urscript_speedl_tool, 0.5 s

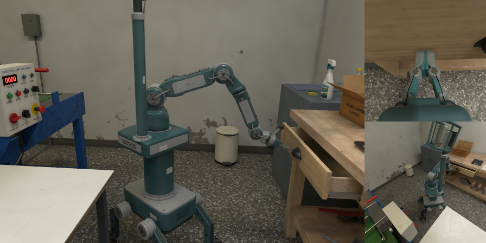R 573 561 1337, 90 43 -7, -8 0 -100, 0. Base. Camera 581, 0 30 95, 100 -1 0

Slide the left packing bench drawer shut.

speedl(in_tool([0.078, -0.002, 0.176, 0.00, 0.25, 0.00]), a=5)
rq_move(255)
set_base([0.000, 0.000, 0.000])
